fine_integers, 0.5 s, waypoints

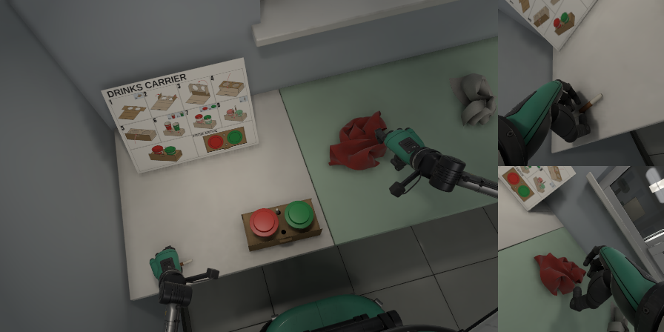R 528 -219 177, 27 -11 -96, 94 25 24, 31, tips 16 15 107, 16 78 108, 6 43 74, -10 40 66, -21 39 60. L 410 445 2, -1 20 -98, -99 -13 -1, 11, tips 17 -28 106, 17 -66 108, 6 -43 74, -10 -42 65, -22 -39 59. Base. Camera 189 211 1035, 42 -6 -90, -25 -97 -5
52829,-21886,17667,17666,22418,1261,3056,1610,1529,10733,1603,7828,10784,624,4340,7420,-1004,4010,6614,-2148,3921,5964,41020,44455,158,-22463,19707,2195,1111,1729,-2838,10640,1742,-6557,10766,636,-4341,7384,-1027,-4159,6477,-2168,-3852,5923,0,0,0

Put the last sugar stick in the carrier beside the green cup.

52825,-21887,17668,17665,22418,1257,3042,1604,1535,10734,1606,7816,10780,624,4333,7421,-1009,4009,6614,-2122,3923,5975,40851,46193,1668,-24241,21276,-1701,1092,1727,-2801,10676,1752,-6510,10755,634,-4350,7410,-1028,-4064,6521,-2139,-3856,5929,-3,-8,-3
